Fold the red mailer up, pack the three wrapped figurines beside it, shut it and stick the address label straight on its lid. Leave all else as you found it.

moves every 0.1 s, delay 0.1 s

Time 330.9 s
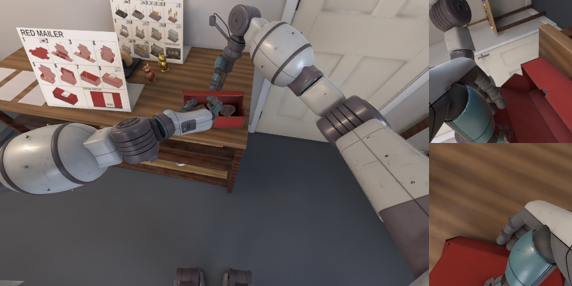C557 R502618394459564434506574567064t522515653i530600655m506600654e589586320 L494599357509527596400499510030t521467653i530417655m506417654e355586277

L504499503499500499500m499499501
Rt498504500
Rt498504500
Rt498504500 Lm499498500
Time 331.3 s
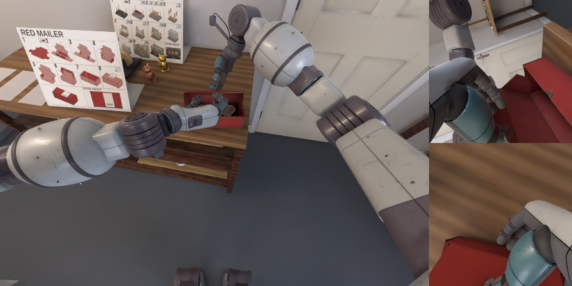C556 R502618394459564434506574567064t522515653i530600655m506600654e589586321 L496599358509528596400500510030t521467653i530417655m506417655e357587279

L500500498499500500500
Rt498505500 L501501494497501501500
L503502487494502501500m500499500
Rt498505499 L504501481491503501500
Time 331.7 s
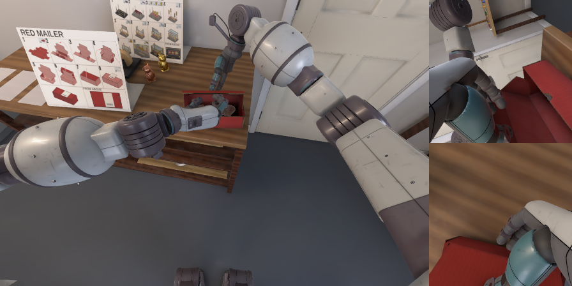C557 R502618394459564434506574567063t522516654i530600655m506600654e589586321 L497600355510532594401500511031t521467653i530417655m505416655e356585279

R500502498 L503495481489505502500
R499502497501498500500 L502488485488506502500m501501500
R499501496501497500500 L501481491489505501500
R498501495501496500500t498501500 L500476499492504501500
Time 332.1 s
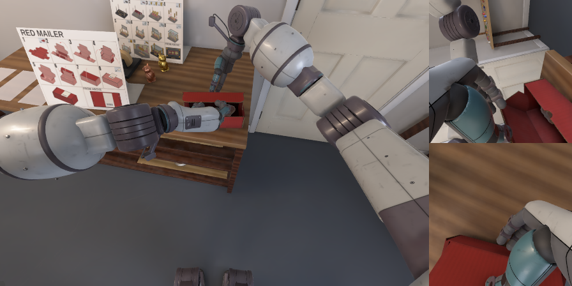C557 R501618393461564434505573568060t521519653i530600655m506600654e589586320 L498595348516547587402500518030t521467653i530417655m506416655e354574284

R498501495500497500500 L500478503
R499501496500498500500t499500500 L500484505
Rt499499500 L500491504
R500500499
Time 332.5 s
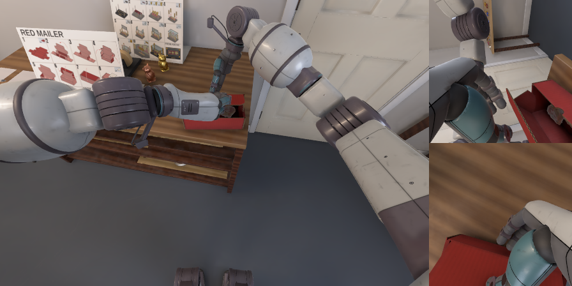C557 R501618392463564433503573568060t521519653i530600655m506600654e589586320 L498588350518550585402500520030t521467653i530417655m506416655e353567287

hold
Rt500498501
hold
L500502503
Rt500498500 L501504508e502499503
L502507514501499500500e505503505
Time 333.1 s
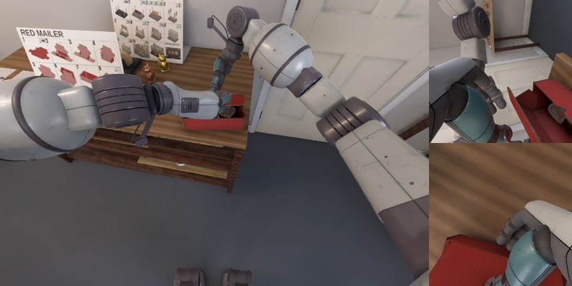C557 R501618392463564433503573568062t521518654i530600655m506600654e589586320 L498589351517550585402500520030t521467653i530417655m506416655e354567287

L503509519501498500500e507508506
Rt501500500 L503512519502497500500e508511506
L503513514502497499500
L502513508502498499500
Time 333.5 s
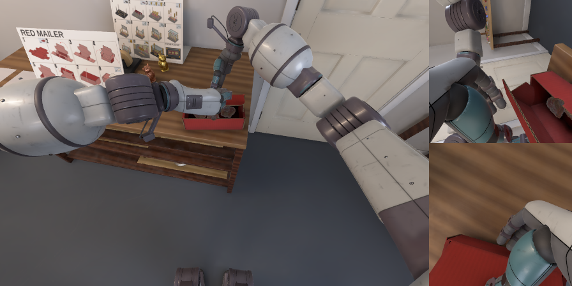C557 R501618391463564433503573568063t521516654i530600655m506600654e589587320 L499593358515548586401499517030t521467653i530417655m506416655e357572289

L501513502502498500500
L500515498503498500500
L500515496504497500500
L500515495505496500500
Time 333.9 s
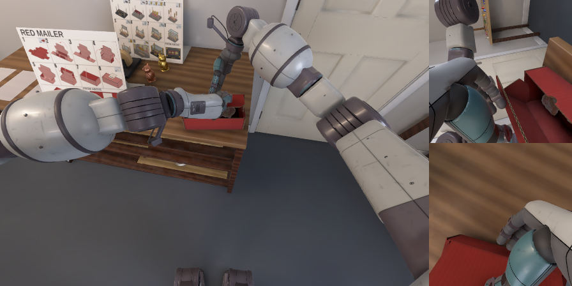C557 R501618392463564433503573568063t521516654i530600655m506600654e589587320 L500599359512545589401500514030t521467653i529417655m506416655e358579287

L500516495506496499500
L501516497507496499500i501501500
L501516500507495500500
L500516503506495500500
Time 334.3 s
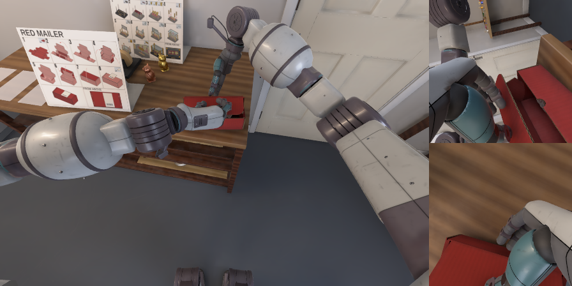C556 R501618392463564433503573568063t521516654i530600655m506600654e590587320 L500605358507537593400500508030t521467653i530417655m506416655e361590282

L500515506506496500500
L501513509505497500500
L501512511504497500500
Rm499499500 L500511513503498500500
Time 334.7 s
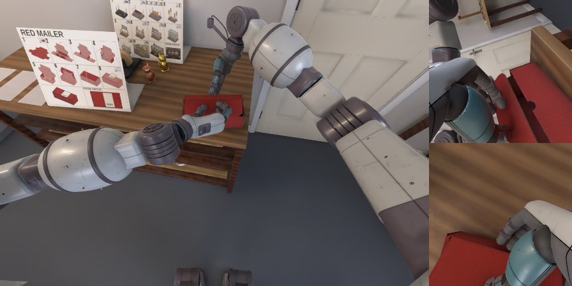C556 R501618392463564433503573568063t521516654i530600655m506600654e590586320 L500611360502530596400500502030t521467653i530417654m506416655e364598279

L500511514
L500509512
Rm500497501 L500508511t503499500
Rm499495501
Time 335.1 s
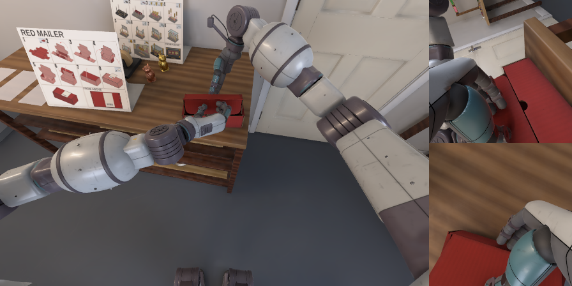C556 R501618392463565433502572569065t521516654i530600655m506603654e590586321 L500614364501527596400500501030t519468653i530417655m506418654e366601279

Rm499493500 Lt503499500
R499503497498500500500m499492500 Lt503499500
R499503497m499492500 L498503506t503499500m500497502
Rm499491500
R499503497499500500500m499490499
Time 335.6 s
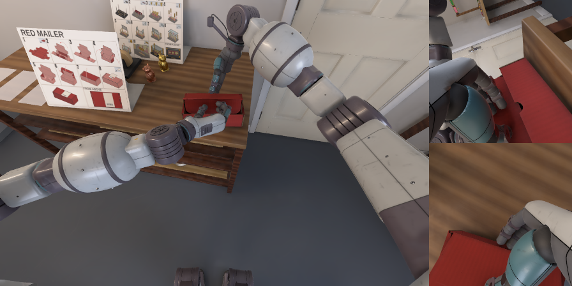C556 R501618393463565434502572570065t521516654i530600655m506603655e590586321 L500614365502527596400500502029t521467653i530417655m506418653e365601279

R498503496501500500500m499489499e505500498 L498504505m500496502
R498503495504500500500 L498504504
R498503495506499500500m500489499 L498505503m500496503
R498502495507499500500m500489498 L498505501499500500500t502500500
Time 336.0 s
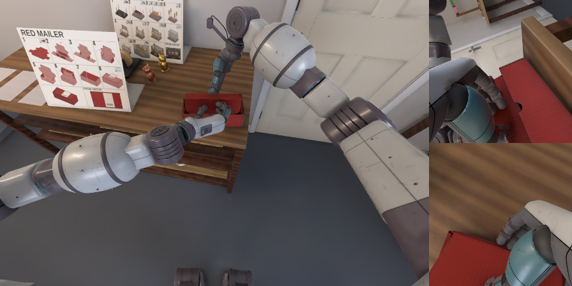C556 R501618392464571439502566575063t521516654i530600655m505601655e593587319 L500615364502527596400500502029t522467653i530417655m506418654e365601278

R498502495507500500500 L498505501m500496503
R498502495506500500500m500490498 L498503501
R498502495505500500500 L498502501m500496502
R499503495505500500500m501490498 L499502501t500501500m500496502
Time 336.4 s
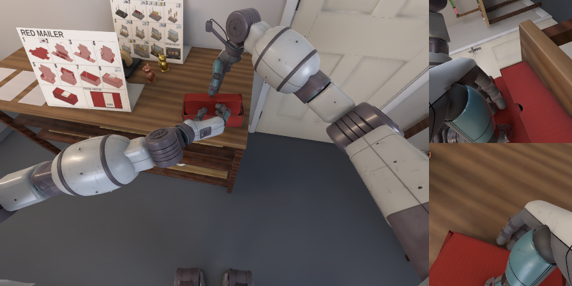C557 R501618391465577447501557582062t521516653i530600655m505599655e597588317 L499616363502527596400500502029t523466653i530417655m506417655e364601276

R499504494505500500500 L499502500t499501500
R499504494505500500500m501492498 L499501498t498501500
R498505494506500500500 L500499497
R498505494507500500500t499502499m500495498 L500499495e499498501
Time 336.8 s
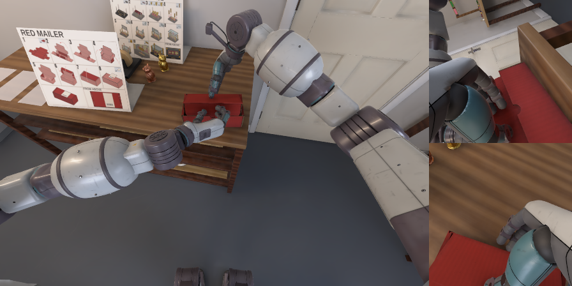C557 R501619390465581453501551586062t522515654i530600655m506595654e600590314 L499617361502527596400500502030t522467653i530417655m506416656e364602275

R499506495507501500500m500497499 L500499492m500497500
R500505496507501500500t499504499 L500499491m500499499
R500504496507500500500m499500500 L500499490m500502498
R500504496507500500500t498505500m500501500 L500498490m500503499
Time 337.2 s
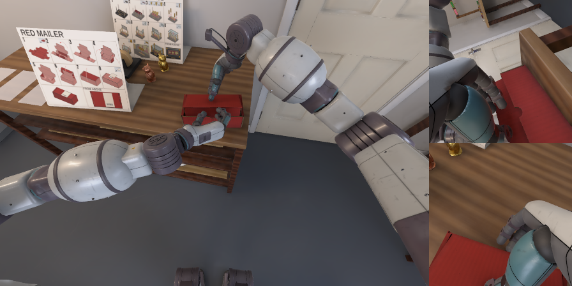C557 R500620389465585461501542591062t522515653i530600655m506594653e603592312 L499616357502527596400500502031t522467653i530417655m506414655e363601274

R500505496508500500500t498505500m500502501 L500497491
R500506496508500499500m500503501 L500496491
R500505497507500500500t498505500m500503501 L500495491
R500504497507500500500m500503501 L500494491
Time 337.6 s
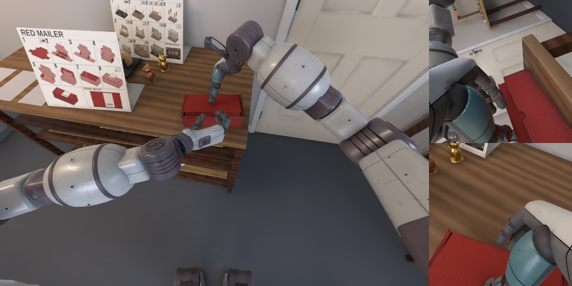C556 R500621388465589471501532595061t522516653i530600655m506597654e606594309 L499615353502527596400500502030t522467653i530417655m506416655e363602273

R500505497507500500500 L500493491
R500505498507500500500e508503493 L500492490
R500504498507500500500e508502493 L499491491
R500503498506500500500t499503501 L500492492
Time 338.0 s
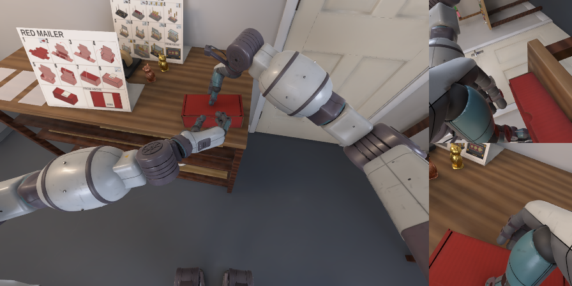C557 R500622388465592480501522597061t521518653i530600655m506599655e609595306 L499611349502527596400500502030t522467653i530417655m506416655e362601272

R500503498504500500500 L500495495
L500498497
R500503500501500500500t499501500
hold
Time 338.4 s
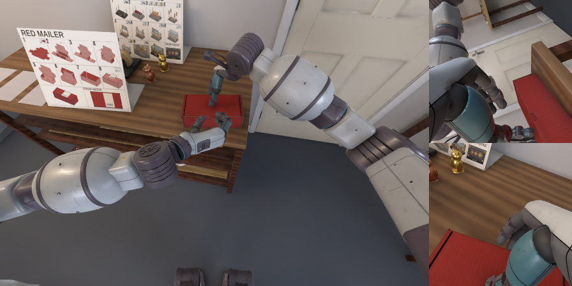C556 R500622388465592483501519598060t521518654i530600655m506599655e610596305 L499610347502527596400500502030t522467653i530417655m506416655e362601272

Rt499500499
hold
Lt500502501i499496501m500502499
Lt499514503i497483503m500515489
Rt499500500 Lt500528502i495467501m501524469
Lt501534500i494464499m502526449
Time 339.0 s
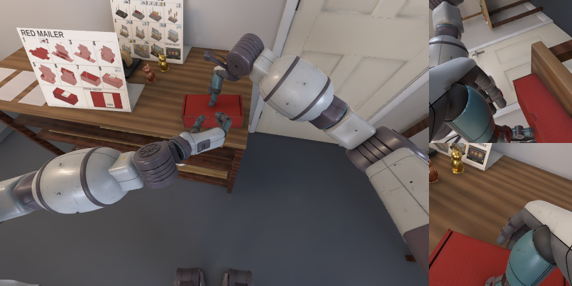C557 R500622388465592483501519598061t521518653i530600655m506599655e610596305 L499610347502527596400500502039t521475655i529406657m506426648e362601272

Rt500499500 Lt501532496i494470495m502514454
Lt500521496i497484496m501504472
Li498493498m501502492
Lm500500496
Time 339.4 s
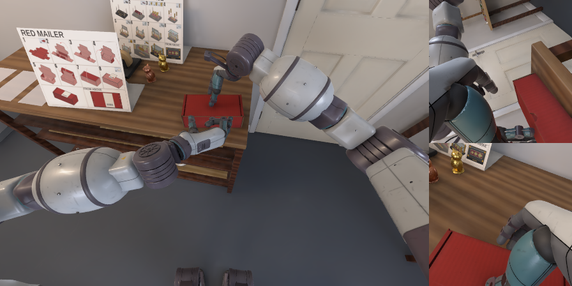C557 R500622388465592483501518598061t521517653i530600655m506599655e610596305 L499610347502527596400500502082t522511653i522371653m508446596e362601272

hold
R500502499t500499500
R500501499 L499499501t500493501i500503501
R500499501 L498495503501502502500t500490502i499506502
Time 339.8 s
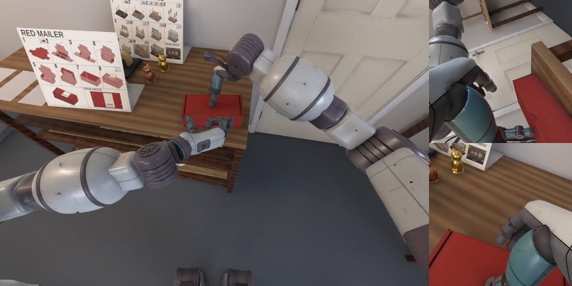C557 R500622388465592483501519598061t521517653i530600655m506599655e610596305 L499610347502527596400500502084t521512652i522371653m508446593e361601272

R500494503 L496491506502505503500t500488501i500509502
R502486504 L492486510503507505500t500489500i500510501
R505480505 L489482514505510507500t500490500i500510500
R510474506 L487476517506512509500t500490500i500510500
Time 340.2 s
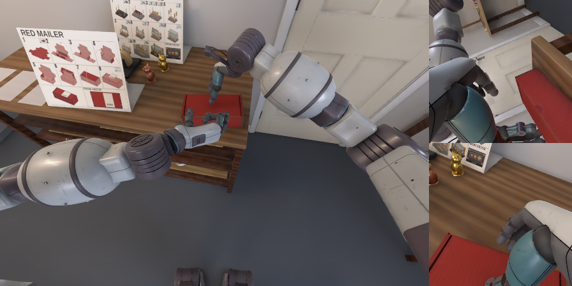C557 R501617389465592483501518598062t521517653i530600655m506599655e610594306 L496604351510523597401492512062t522497653i522383655m508446593e356589275

R515473505501498500500 L485474519506513511500t500490500i500510500
R518478502501495500500 L486475519506513510500t500489500i500511500
R519482500502493500500e517487497 L487477518505512509500t500490500i500511500
R518487498502493499500 L489480515504510507500t500491500i500511500
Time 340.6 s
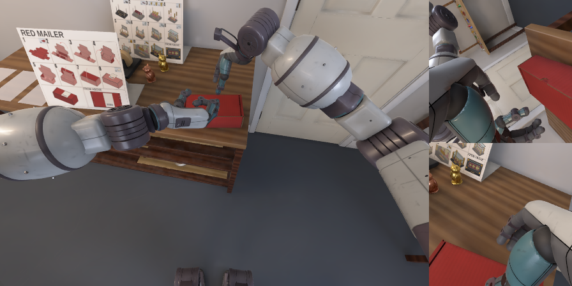C557 R509607390467593483495516599062t521517653i530600655m506599655e616588306 L491593359525516596407476528043t522485653i522397655m508446593e348567278

R515492497502492499500 L490483513504508506500t500491500i500511500
R512495498502491500500 L491485511504508506500t500491500i501511500
R512496498502491500500 L492486511503507506500t500491500i501511500
R512497498501492499500 L493487510503506505500t500491500i501511500
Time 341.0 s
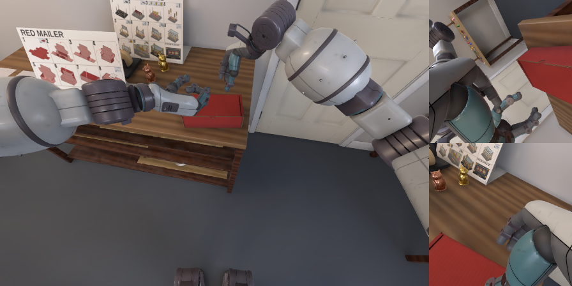C557 R515604389470594482483513598062t521517653i530600655m506599655e621586303 L487585364535513593414466537026t522474654i522410655m508446593e345551279

R510498498501493500500 L495490509502505504500t500490500i500505500
R507498498501494500500 L495492507501505504500t500497500i500505500
R507499498501495500500 L496492506502505504500t500496500i500504500
R507499498501495500500 L495492507502504503500t500497499i501505499m500500499
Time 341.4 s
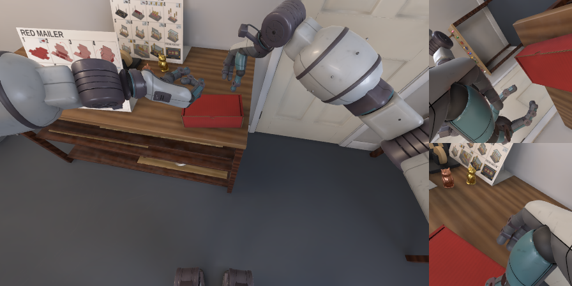C557 R518603388472594481474511596062t521517653i530600655m506599655e624585301 L485581367541511590419459542015t522467654i523417655m508446593e344538280

R507499498501495499500 L496493506501504503500t500499500i500501500
R507499498501494499500 L496492506501504503500t500499500
R506499498501494500500 L497492506502504503500i500499500
R506499498501495500500 L498494505502504503500
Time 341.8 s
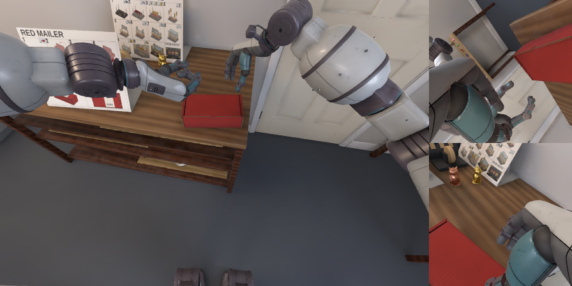C557 R521603387475595480465510593062t521517653i530600655m506599655e626584300 L484577370546510588423455546013t522465653i523419655m508446592e346523281

R506499498501496500500 L497495505501503503500
R506499499501496500500 L494494508501502503500
R506499499501496500500 L494494508502502503500m500500501
R506499498501496500500 L495494506502503503500e512467502
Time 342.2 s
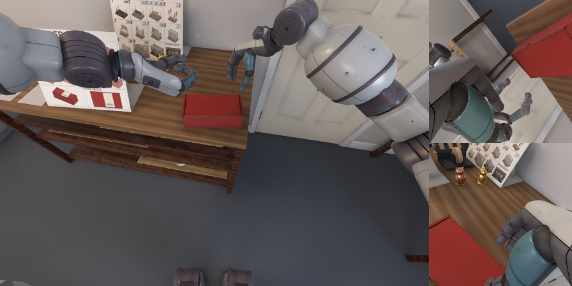C557 R524602386476595480460508591062t521517653i530600655m506599655e628584299 L482575372550510586427451548012t522465653i524419654m508446593e351504283

R505499498501495499500 L495495505501503503500e510475501
R505499499501495499500 L495494506501503503500e507482500
R505499499501496500500 L496494506501503502500e503489499
R507499498501495500500 L495495508502504503500e502492499
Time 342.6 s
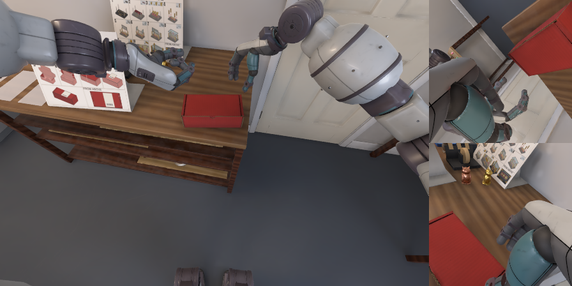C557 R526602386478596481454507588062t521517653i530600655m506599655e630583298 L480572374554510584431447550012t522465653i524419654m508446593e354496283

R510498497502492500500 L492493512503506505500e503491499
R513498496502490499500 L490491514504507506500e504490499
R514498495502489499500 L489490515504507506500e504490499
R517497495503486499500 L486488519505510508500e506488501
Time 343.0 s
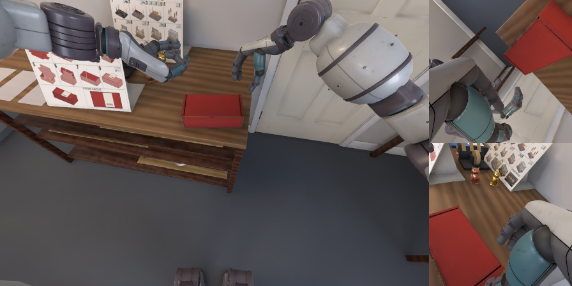C557 R532601384482596481442505581062t521517653i530600655m506599655e633582295 L476568380561510579441439553012t522465653i524419654m508446593e355492283

R521496494504483499500 L481486525506513510500e507488503
R524495493504481499500 L479484529507514511500e507494506
R525496493504480499500 L479484530507514511500e506501509
R525496493504480499500 L479484531507514511500e505506511
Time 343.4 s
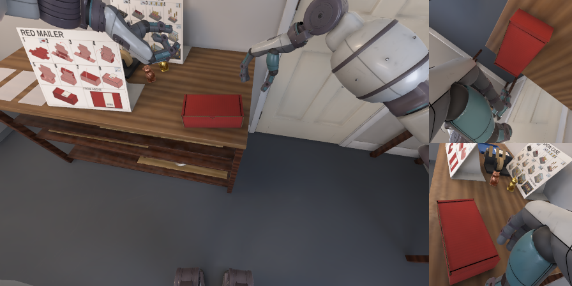C557 R542599381488598483422501562062t521517653i530600655m506599655e638579292 L468562391574513566463426557012t522465653i524419654m508446593e358490285

R524496492504480499500 L479484531508514511500e505510514
R525496492504480498500 L478485532508514511500e506513517
R525496492504480498500 L477487533507513510500e507516519
R525496493504480498500 L476490535507513509500e509519522
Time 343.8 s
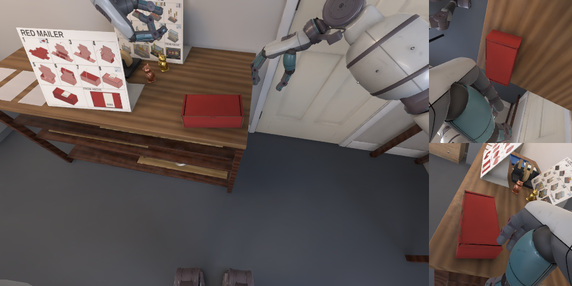C556 R553598378494599488407499536062t521517653i530600655m506599655e641577289 L458556404584520551488416553012t522465653i524419654m508446593e361496292

R525496493504480498500 L474492538507512509500e511523525
R523495494503482499500 L473494539507512509500e516517526
R519497494502485499500 L472496539507512509500e523508528
R514497495502488499500 L476495536506510508500
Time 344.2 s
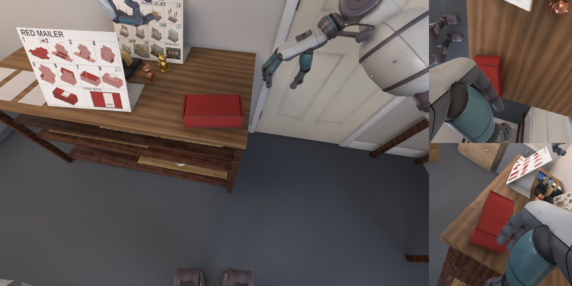C557 R563596375498600493400499509062t521517653i530600655m506599655e643575288 L446554419589528536510411545012t522465653i524419654m508446593e368502303

R510499497501492499500 L480497531505508507500
R506499498501496499500 L485497523504507505500
L490498516503505503500
L495499509
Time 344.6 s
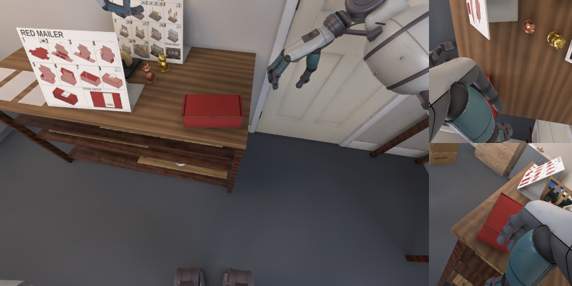C557 R566595374500600495400500501062t521517653i530600655m506599655e643575288 L439553429590534528522410538012t522465653i524419654m508446593e377503311

hold
L501500500501500500500
hold
hold
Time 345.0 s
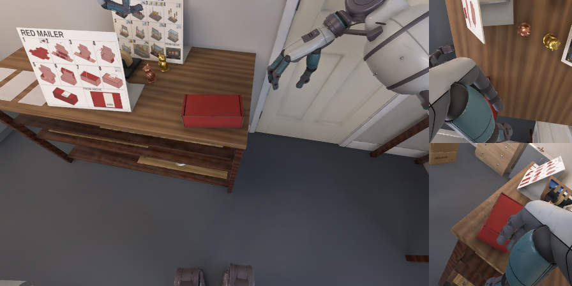C557 R566595374500600495400500502062t521517653i530600655m506599655e643575288 L439553430590534528522410537012t522465653i524419654m508446593e378504312

hold
hold
B501502500
B502504500
B503507500
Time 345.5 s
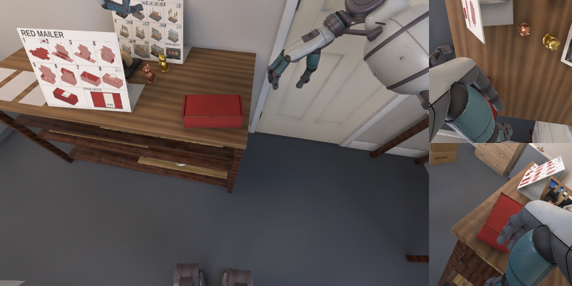C556 R566595374500600495400500502062t521517653i530600655m506599655e643575288 L439553430590534528522410537012t522465653i524419654m508446593e377504312

R499500501 B504510500
B505513500
B506515500
L499500500 B507518500
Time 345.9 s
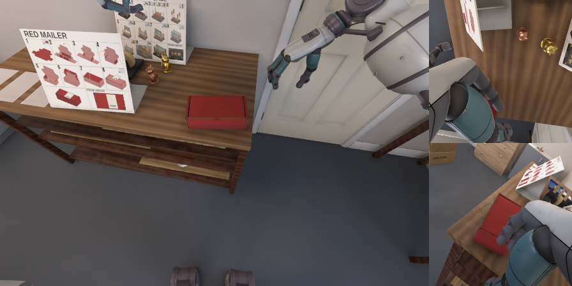C557 R566595374500600495400500502062t521517653i530600655m506599655e643575288 L439553430590534528522410537012t522465653i524419654m508446593e377504312

B507520500
B508523500
B510525500
B511527499
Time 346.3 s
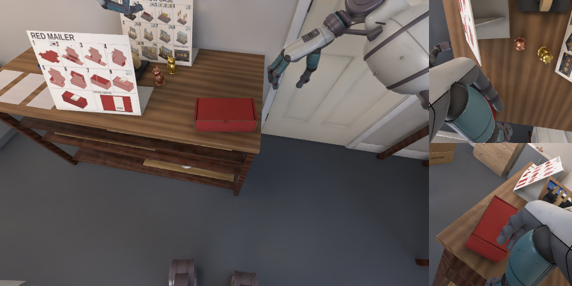C556 R566595374500600495400500502062t521517653i530600655m506599655e643575288 L439552430590534529522410537012t522465653i524419654m508446593e377504312

B511528499
B512530500
B513532500
B513534500
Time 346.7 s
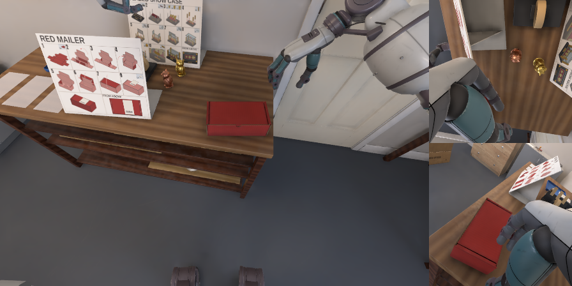C556 R566595374500600495400500502062t521517653i530600655m506599655e643575288 L439553430590534529522410537012t522465653i524419654m508446593e377504312

B514536500
B514537500
B515537499
B515538499
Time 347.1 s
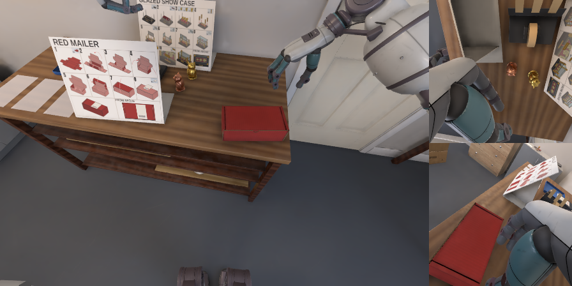C557 R566595374500600495400500502062t521517653i530600655m506599655e643575288 L439553430590534528522410537012t522465653i524419654m508446593e378504312

B515539500
B515540500
B516540500
B516540500
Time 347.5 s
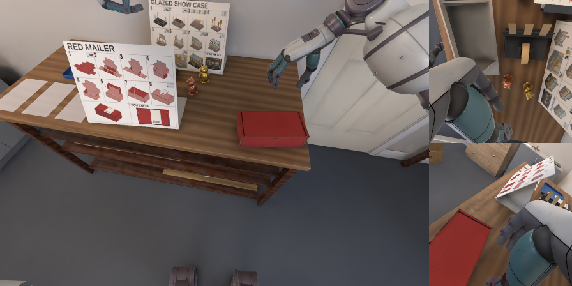C556 R566595374500600495400500502062t521517653i530600655m506599655e643575288 L439553430590534528522410537012t522465653i524419654m508446593e377504312

B516539500
B516539499
B515539499
B515538500
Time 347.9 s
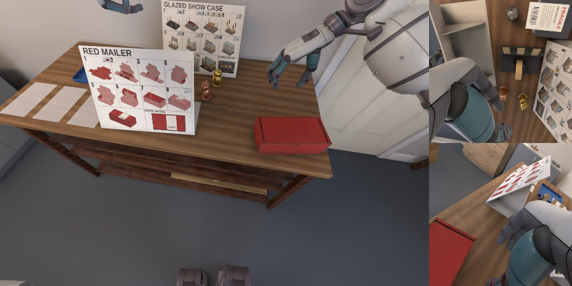C557 R566595374500600495400500502062t521517653i530600655m506599655e643575288 L439553430590534528522410537012t522465653i524419654m508446593e377504312

B515537500
B514537500
B513536499
B513534499
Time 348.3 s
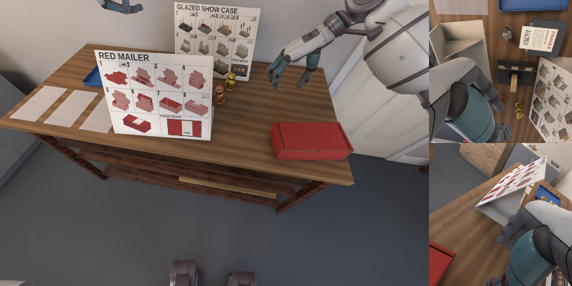C557 R566595374500600495400500502062t521517653i530600655m506599655e643575288 L439553430590534528522410537012t522465653i524419654m508446593e377504312

B513532500
B512530500
B511529500
B511527500
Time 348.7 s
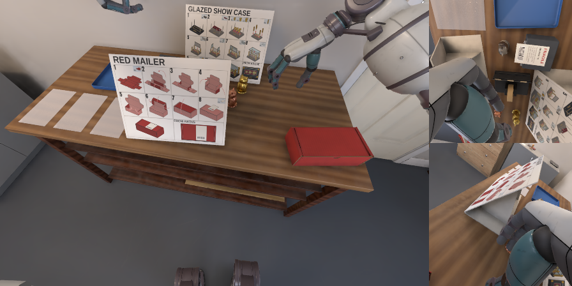C557 R566595374500600495400500502062t521517653i530600655m506599655e643575288 L439553430590534528522410537012t522465653i524419654m508446593e377504312

B510524500
B509522500
B508520500
B507518500
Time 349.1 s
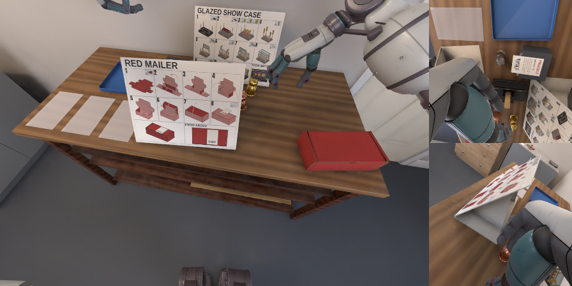C557 R566595374500600495400500502062t521517653i530600655m506599655e643575288 L439553430590534528522410537012t522465653i524419654m508446593e377504312

B506515500
B505513500
B504510500
B502507499
